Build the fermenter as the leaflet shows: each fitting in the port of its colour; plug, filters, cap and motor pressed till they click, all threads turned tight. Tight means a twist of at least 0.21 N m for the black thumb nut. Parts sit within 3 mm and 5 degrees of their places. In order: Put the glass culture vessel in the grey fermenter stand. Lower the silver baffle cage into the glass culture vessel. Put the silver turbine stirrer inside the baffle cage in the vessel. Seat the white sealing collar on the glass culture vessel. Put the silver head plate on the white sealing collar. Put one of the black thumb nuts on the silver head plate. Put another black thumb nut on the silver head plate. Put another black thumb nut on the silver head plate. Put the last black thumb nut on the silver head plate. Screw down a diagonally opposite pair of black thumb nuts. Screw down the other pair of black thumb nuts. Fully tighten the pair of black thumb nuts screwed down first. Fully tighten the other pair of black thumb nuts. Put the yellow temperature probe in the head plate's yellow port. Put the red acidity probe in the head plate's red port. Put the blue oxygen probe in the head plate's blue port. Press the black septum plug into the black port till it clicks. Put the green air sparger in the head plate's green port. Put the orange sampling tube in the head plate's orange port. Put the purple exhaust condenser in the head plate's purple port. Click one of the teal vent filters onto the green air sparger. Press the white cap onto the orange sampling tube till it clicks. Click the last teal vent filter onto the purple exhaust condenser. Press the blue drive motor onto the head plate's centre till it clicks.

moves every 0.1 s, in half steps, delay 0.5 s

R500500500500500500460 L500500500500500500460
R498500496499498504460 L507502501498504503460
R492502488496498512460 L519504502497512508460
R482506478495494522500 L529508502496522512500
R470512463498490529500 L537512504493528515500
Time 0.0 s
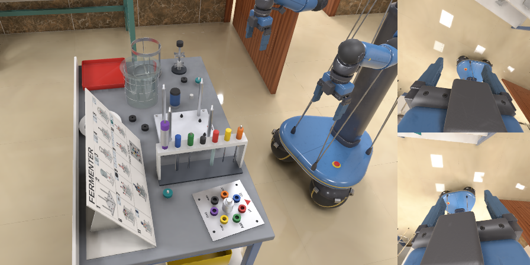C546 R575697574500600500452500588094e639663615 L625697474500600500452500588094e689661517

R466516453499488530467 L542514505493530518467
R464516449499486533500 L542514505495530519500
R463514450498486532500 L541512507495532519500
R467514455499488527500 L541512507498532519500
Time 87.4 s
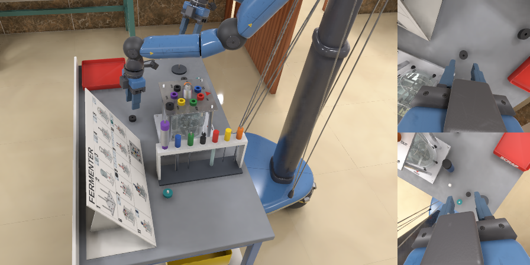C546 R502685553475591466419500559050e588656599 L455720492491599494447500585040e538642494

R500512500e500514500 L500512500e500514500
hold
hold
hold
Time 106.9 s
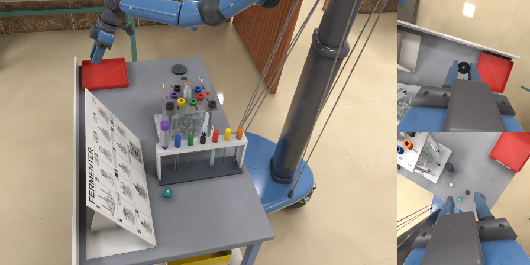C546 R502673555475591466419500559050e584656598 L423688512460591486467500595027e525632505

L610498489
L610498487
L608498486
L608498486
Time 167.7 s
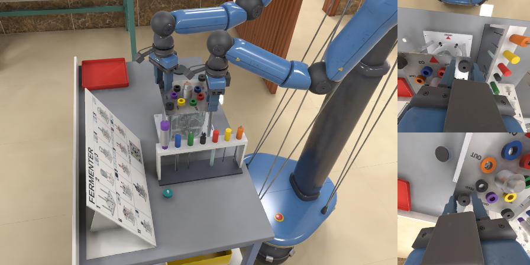C546 R484693490500600501573500432039e553635529 L525692466500600500517500402038e603652457

R516498523502394501500 L481498478500394500500
R518500523502394501500 L477500479500396500500
R520500524500394500500 L476498480500394500500
R521500522500394500500 L475498482500394500500
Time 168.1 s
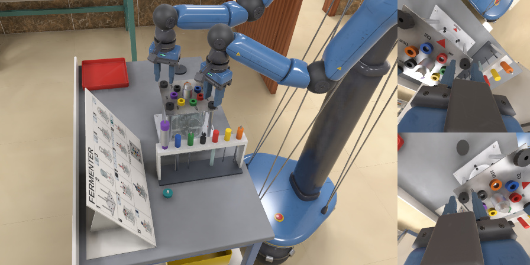C546 R485688491499600500600501492039e554636530 L525688466500600500575500434038e602652458

R524500520502396501500 L474500484500396500500
R525500518502394501500 L473500486500394500500
R526500516502394501500 L471498487499394502500
R528500515502394501500 L469500491500394500500
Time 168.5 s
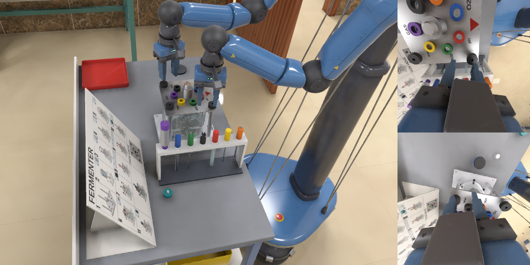C546 R488688496498600500574501567039e558640534 L520687462500600500600500509038e598651457

R529500513502396501500 L470500493500396500500
R530500511502396501500 L471498496500396500500
R529500509502394501500 L470498498500394500500
R530500507502394501500 L470498500500394500500
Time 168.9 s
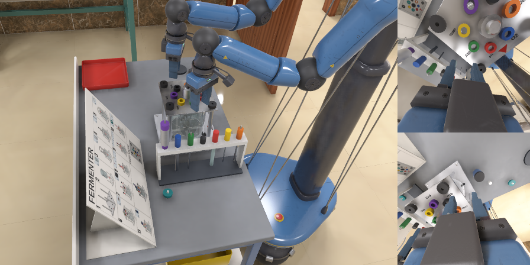C546 R493688501498600499502501600039e563644537 L514687458500600500562500579038e593648456

R531500505502394501500 L470500500500396500500
R532498501502396501500 L471498502499396502500
R533500499502396501500 L471498507499394502500
R531500499502394501500 L472500509500394500500
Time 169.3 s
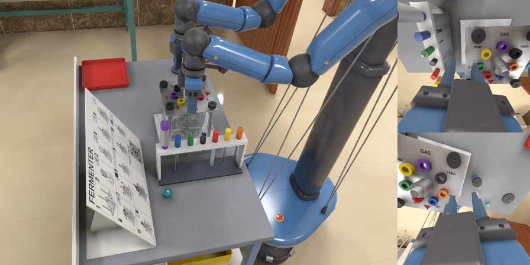C546 R500688503498600499423499563039e570648541 L507687457501600500476500597038e585644455

R530500496502394501500 L471498511500396500500
R531500494502394501500 L473498512500396500500
R530500492502394501500 L474500515499394502500
R526502490502396501500 L476502514499394502500
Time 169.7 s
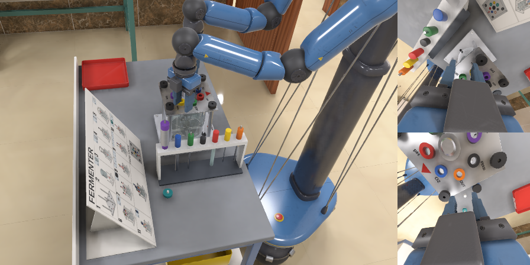C546 R507688504498600499400498498039e574650542 L501687457500600500419500558038e580642455

R521508492502396501500 L483508510500394500500
R513514495502400501500 L490512507502400501500
R506518496500410500500 L496516505499410502500
R503516499500426500500 L499516502500426500500
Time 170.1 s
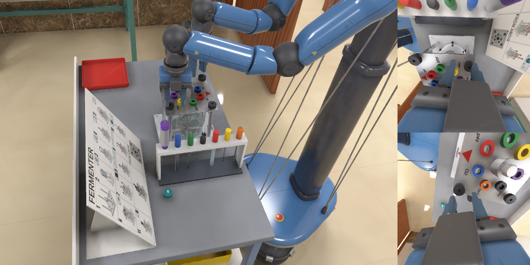C546 R513688503499600499433498426039e579652544 L495687459501600500402501482038e574637456

R502512501501446498500 L500514500500446500500
R502508501502468496500 L500508500500468500500
R500502500501488498500 L502502501499486502500
hold
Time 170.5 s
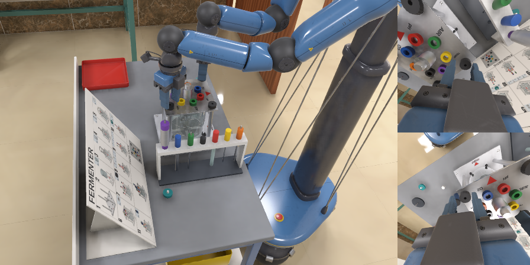C546 R517691501499600499511499401039e582653545 L491690462500600500449500414038e571634457

hold
hold
R502500501 L500500500
hold
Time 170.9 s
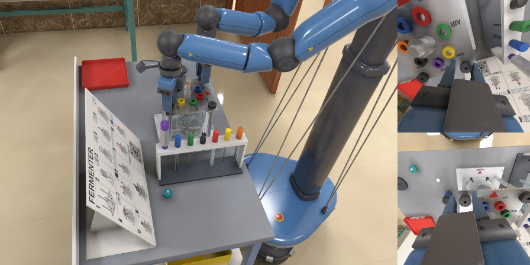C546 R517693501501600500538500408039e582653544 L491692462500600500475500403038e571635458

R501502498
hold
hold
hold
R500498500500500500462 L500498500500500500462
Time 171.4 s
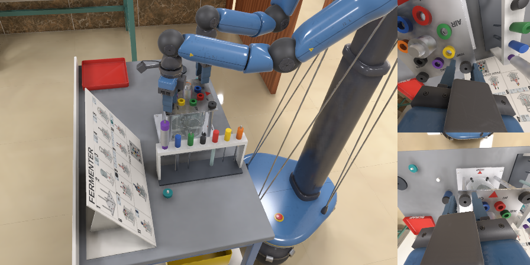C546 R518692501501600500538500407039e582653544 L491692462500600500475500403038e571635458

hold
R500500500
hold
L505500509
hold
R502498501500510500500 L505500509503512499500
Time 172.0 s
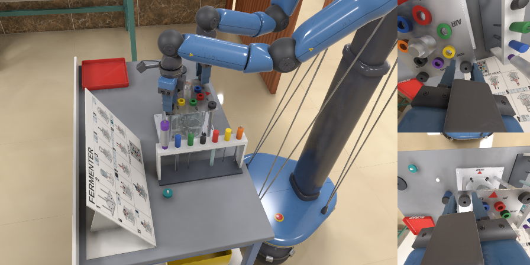C546 R518693501501600500538500407039e582653544 L491692461499600500475499403034e571635457

R502498501500534500500 L505500509503536499500
R502498501500562500500 L505500509501564498500
R501498503500588500500 L505500509501590498500
R501498503500604500500 L503500508501606498500
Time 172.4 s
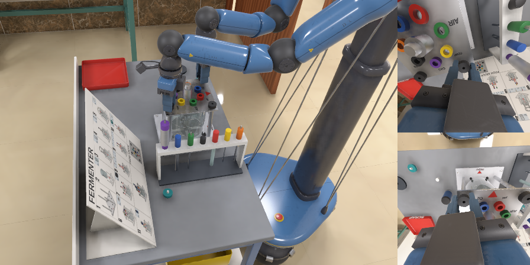C546 R517693501501600500538500407027e582653544 L491692460499600499476499403027e571635457

R501498503500608500500 L503500508501610498500
R501498503500608500500 L503500508501610498500
R501498503500610500500 L503500508503610499500
R502498501500610500500 L501500507503610499500
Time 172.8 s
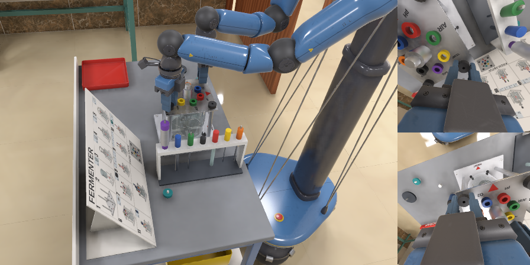C546 R517693501501600500504500400027e582652544 L491692461499600499444499417027e571635457

R502498501500608500500 L501500507501612498500
R502498501500608500500 L499500506501612498500
R502498501500610500500 L499500506501610498500
R502498501500608500500 L499500508502610501500
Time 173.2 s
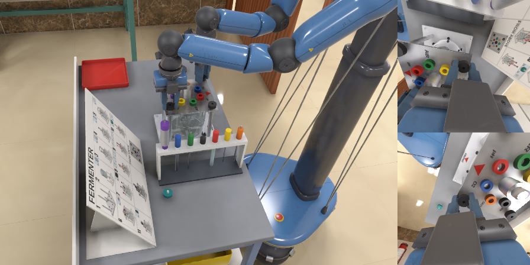C546 R517693501500600499422500437027e582653544 L491692461500600500400500495027e571635457

R502498501500608500500 L499500508502612501500
R502498501500608500500 L497500507500610500500
R501498503500608500500 L496500509502610501500
R501498503500610500500 L496500509502612501500
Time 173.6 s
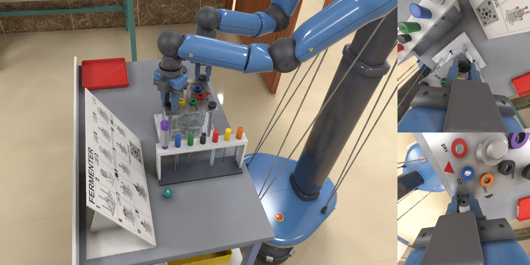C546 R517693501500600500400500505027e582653544 L491692461501600500423501563027e571635457

R502498501500610500500 L496500509502612501500
R502498501500608500500 L497500512502610501500
R501498503498608499500 L497500512502610501500
R501498503498608499500 L497500512502612501500
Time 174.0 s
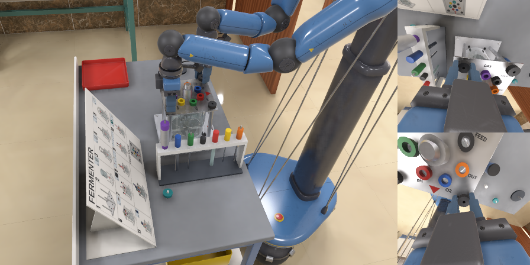C546 R517693501499600500445500583027e582653544 L492692460501600499505501600027e571635457

R501498503500610500500 L500500511502612501500
R501498503500610500500 L500500511502610501500
R501498503500608500500 L500500511503612499500
R501498503500608500500 L500500511501612498500
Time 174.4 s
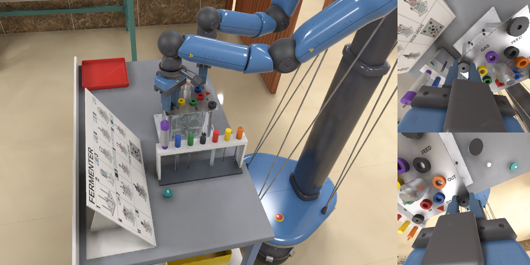C546 R517693501499600500525500597027e582653544 L491692460500600499577501564027e571635457

R501498503500608500500 L500500511500610500500
R501498503500608500500 L500500511502610501500
R501498503500610500500 L500500511503612499500
R501498503500600500500 L500500511503602499500
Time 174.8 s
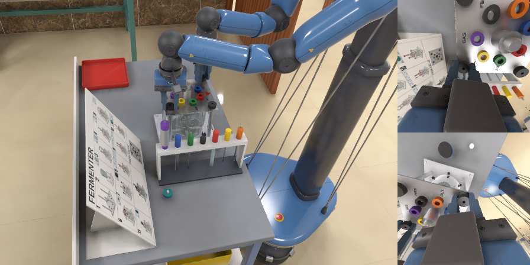C546 R517693501500600501583500555027e582653544 L491692460500600499600500496026e571635457

R501498503500580500500 L500500511502582501500
R503498503500554500500 L500500511502556501500
R503498503500524500500 L500500511502526501500
hold
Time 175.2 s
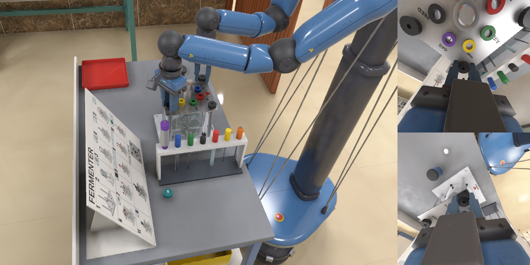C546 R517693501500600501594500466027e582652544 L491692460500600499555500417026e571635457

hold
R501498503500500500500 L501498503500500500500
hold
hold
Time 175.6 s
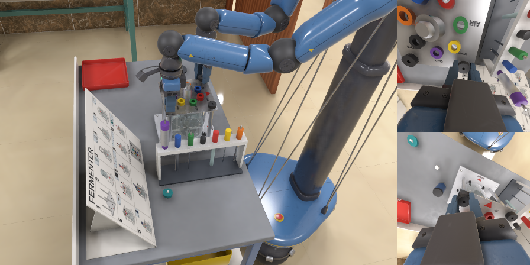C546 R517693501500600500572500431027e582652544 L491692460500600499517499401026e571635457

hold
R502498501500500500500 L502498501
hold
hold
hold
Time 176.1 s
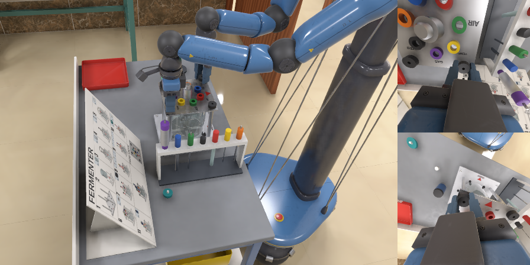C546 R517693501500600500571500430027e582652544 L491692460500600500516500401026e571635457

hold
R501498503500500500510 L501498503500500500510
R502498501500500500509
hold
hold
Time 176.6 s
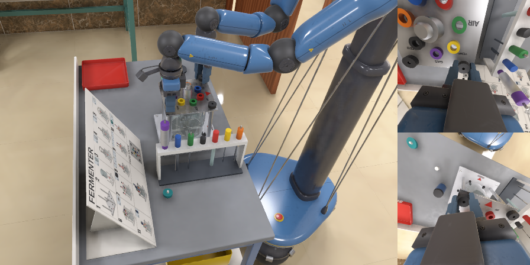C546 R517693501501600500571500430027e582652544 L491692460500600499516500401026e571635457

hold
R500500500
R500500500500486500500 L500500500502488501500
R501500503500460500500 L499502506502464501500
R501500503500434500500 L499502506500434500500
R501500503500410500500 L500500504500410500500
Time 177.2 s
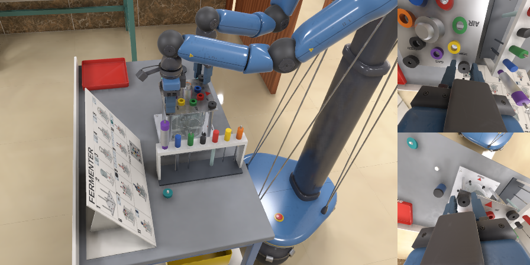C546 R518693501500600500571500430036e582652544 L491692461500600499516500401036e571635457

R500498500500396500500 L501498503500396500500
R500498500500392500500 L502498501500392500500
R500500500500390500500 L500498500500392500500
R500500500500392500500 L500500500500392500500
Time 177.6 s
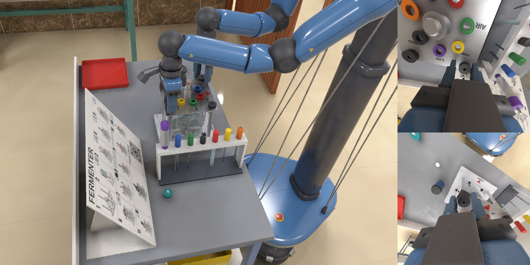C546 R518693501500600500584500446036e582652544 L491692461500600500535500406036e571635457

R500500500500392500500 L500500500500390500500
R502500501500392500500 L500500500500392500500
R502498501500392500500 L500500500500392500500
R500498500500390500500 L502498501500390500500
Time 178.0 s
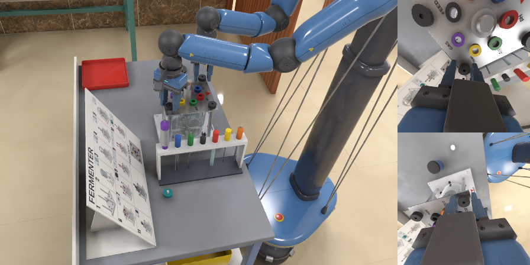C546 R517693501500600501595500532036e582653544 L491692462500600500595500468036e571635458

R500500500500390500500 L502498501500392500500
R500500500500392500500 L500500500500392500500
R500500500500392500500 L500500500500390500500
R501498498500392500500 L502500501500392500500
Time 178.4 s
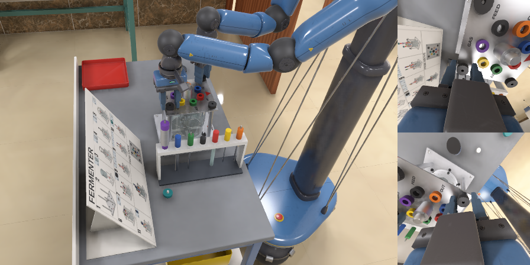C546 R518693501499600500541500591036e582653544 L491692462500600499587500549036e571635458

R503498499500392500500 L504500502502392501500
R502498501500392500500 L504500502502392501500
R501500503500390500500 L504500502500392500500
R502500501500390500500 L502498501500390500500
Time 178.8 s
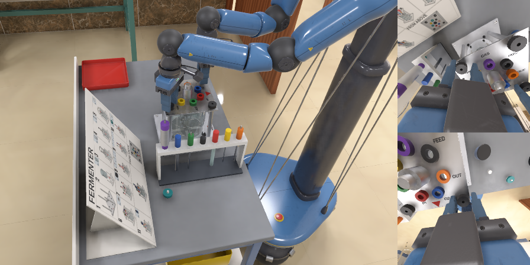C546 R517693501499600500459500591036e582653545 L491692461500600499522501598037e571634458

R500500500500392500500 L500498500500390500500
R500500500502392501500 L498500499500392500500
R500500500500392500500 L498500499500392500500
R501498498500392500500 L500498500502392501500
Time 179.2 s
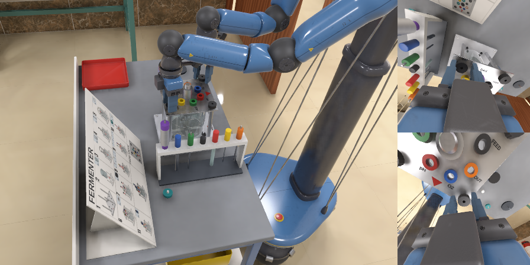C546 R517693501500600499409500541036e582653545 L491692462500600500452500587036e571635458

R500498500499392502500 L502498501502392501500
R502500501499390502500 L502500501500392500500
R502500501500390500500 L500500500500390500500
R500498500500392500500 L500500500500390500500
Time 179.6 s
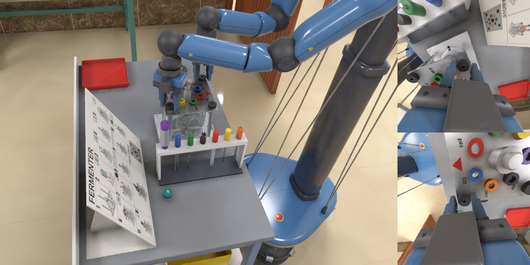C546 R518693501501600500413500451036e582653544 L491692462500600500401501513036e571634458

R500498500500404500500 L500500500500402500500
R500500500500422500500 L500500500500424500500
R500500500500450500500 L502498501500450500500
R500500500500478500500 L502498501500478500500
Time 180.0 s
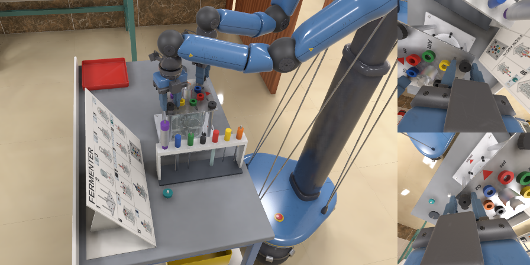C546 R518693501500600500478500402036e582653544 L491692462500600500424500435036e571635457

hold
R502498501
hold
R502500501500500500464 L502500501500500500463
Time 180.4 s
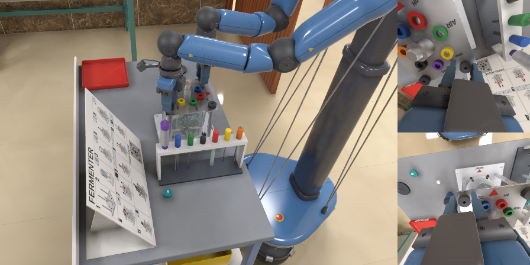C546 R517693501501600500536500407036e582653544 L491692461500600500473500404037e571635457

hold
hold
hold
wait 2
R500498500499514502500 L502498510501514498500
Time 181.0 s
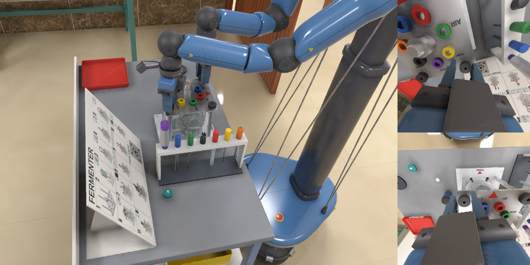C546 R518693501501600500539500408036e582653544 L491692461500600500475500403037e571635457

R500498500500538500500 L502498510501538498500
R500498500500566500500 L502498510503566499500
R499498502499592502500 L502498510503592499500
R499498502499606502500 L502498510503606499500
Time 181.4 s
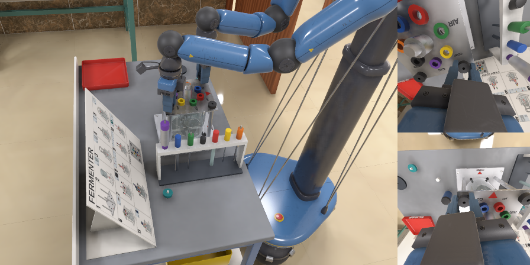C546 R518693501501600500539500408027e582653544 L491692460499600500476500403027e571635457

R499498502500608500500 L503498508503610499500
R499498502500608500500 L503498508501610498500
R500498504500608500500 L503498508501610498500
R500498504500610500500 L501498507503612499500
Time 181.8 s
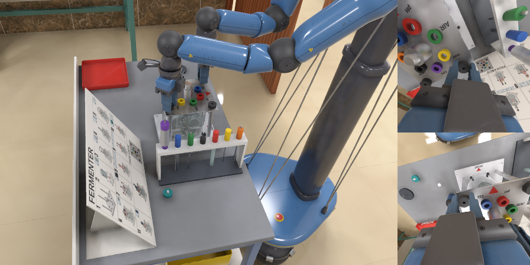C546 R518693501501600500512500401027e582653544 L491692460500600500450500413027e571635457

R500498504500610500500 L501498507503612499500
R500498504500608500500 L500498509500610500500
R502498505500608500500 L500500509500610500500
R502498505500610500500 L499498508501612498500
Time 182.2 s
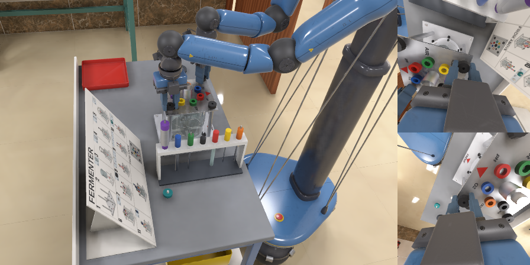C546 R518693500500600500428500431027e582653544 L491692461500600499401500487027e571635457

R502498505500610500500 L499498508501610498500
R503498503501608498500 L499498508500610500500
R503498503501608498500 L498498510502612501500
R505498504500608500500 L498498510502612501500
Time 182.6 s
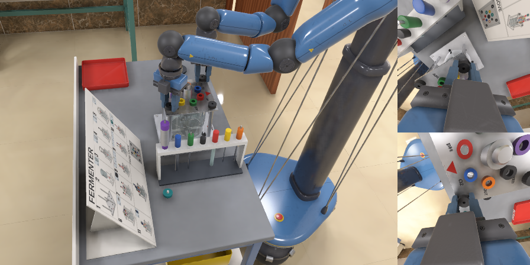C546 R517693500500600499400500507027e582653544 L491692461500600499424500565027e571635457

R505498504500608500500 L498498510502610501500
R505498504501608498500 L497498512502610501500
R505498502499610497500 L497498512502612501500
R505498502498610499500 L499498513502612501500
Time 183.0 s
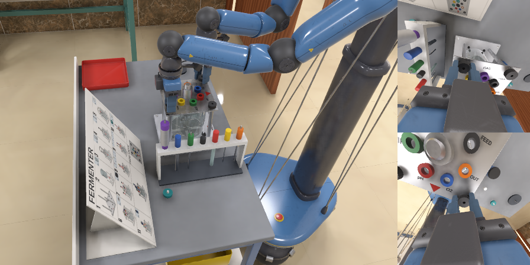C546 R517693500500600500438500579027e582653544 L491693460501600499496501600027e571635457

R504498502500608500500 L499498513502612501500
R504498502498608499500 L499498513503612499500
R504498502498608499500 L501498513503610499500
R504498502498608499500 L501498513504610502500
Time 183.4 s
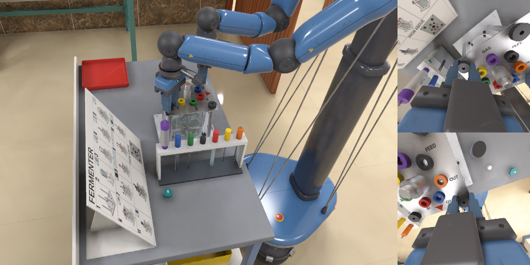C546 R517693501499600500506500600027e582653544 L491693460500600499564501577027e571635457

R504498502500608500500 L500498509502612501500
R502498501500610500500 L499498508502612501500
R502498501500610500500 L499498508503610499500
R502498501500596500500 L498498510503598499500
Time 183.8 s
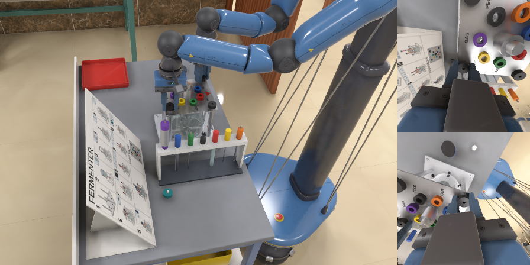C546 R517693501500600501584500554027e582653544 L491693460500600499600500494027e571635458

R502498501500578500500 L498498510502580501500
R500498500500552500500 L498498510502554501500
R500498500500522500500 L498498510502526501500
hold
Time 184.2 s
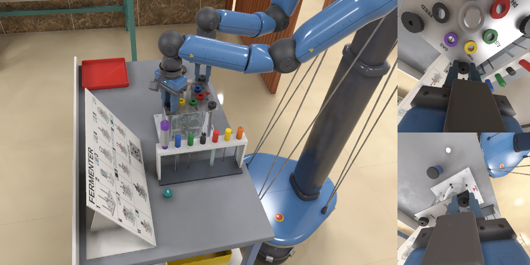C546 R517693501500600501599500484027e582653544 L491693461500600499570500428026e572635457

hold
L499500502500500500500
hold
hold
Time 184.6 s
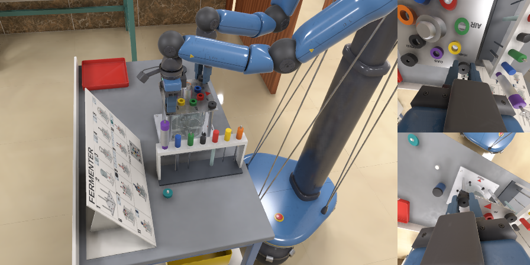C546 R518693501501600501572500430027e582653544 L492693460500600499517499401026e571635457

hold
L500500500
hold
hold
